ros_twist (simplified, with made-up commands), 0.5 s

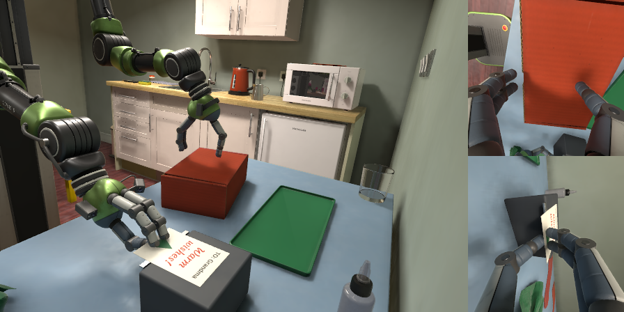R 620 -365 83, 92 -27 -28, 27 -8 96, 0, tips 0 -9 146, 12 8 147, -12 8 147. L 569 11 125, -5 0 -100, 100 -2 -5, 91, tips 0 55 145, 12 -52 147, -12 -52 147. Base. Camera 807 -713 358, -18 93 -31, 97 21 7

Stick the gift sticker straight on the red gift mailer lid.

right_twist: {linear: {x: -0.001, y: 0.001, z: 0.030}, angular: {x: 0.00, y: 0.00, z: 0.00}}
right_gripper: {position: 0.000}
right_thumb: {thumb_x: 0.000, thumb_y: 0.011, thumb_z: -0.009}
right_index: {index_x: 0.000, index_y: -0.007, index_z: -0.006}
right_middle: {middle_x: 0.000, middle_y: -0.006, middle_z: -0.006}
left_twist: {linear: {x: 0.034, y: -0.007, z: -0.022}, angular: {x: 0.00, y: -0.31, z: 0.00}}
left_gripper: {position: 0.090}
left_thumb: {thumb_x: 0.000, thumb_y: 0.000, thumb_z: 0.000}
left_index: {index_x: 0.000, index_y: 0.000, index_z: 0.000}
left_middle: {middle_x: 0.000, middle_y: 0.000, middle_z: 0.000}
cmd_vel: {linear: {x: 0.000, y: 0.000}, angular: {z: 0.000}}
